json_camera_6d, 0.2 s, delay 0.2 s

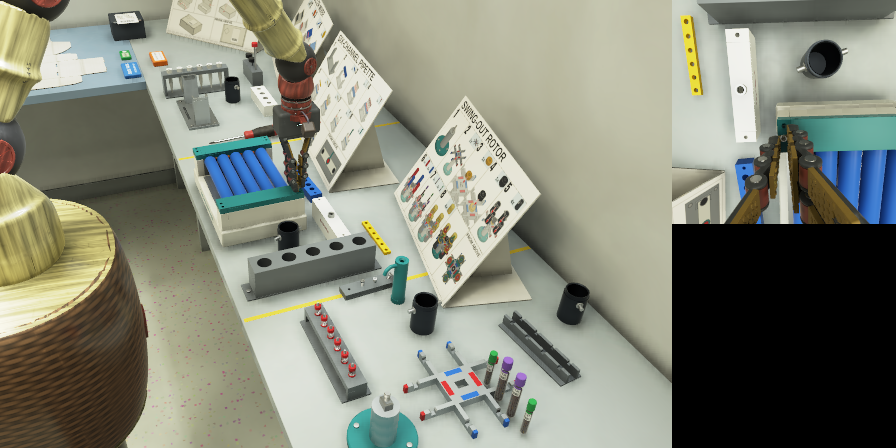R -87 -99 1431, -3 81 58, -92 21 -33, 8. Base. Camera 886, 3 -81 -59
{"arm": {"position": [-0.087, -0.099, 1.431], "rotation": [0.389, 0.547, -0.741, -0.921, 0.207, -0.331], "gripper": 0.008}, "base": [0.000, 0.000, 0.000]}

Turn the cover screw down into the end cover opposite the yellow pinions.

{"arm": {"position": [-0.080, -0.099, 1.431], "rotation": [-0.564, 0.471, -0.678, -0.825, -0.349, 0.444], "gripper": 0.005}, "base": [0.000, 0.000, 0.000]}
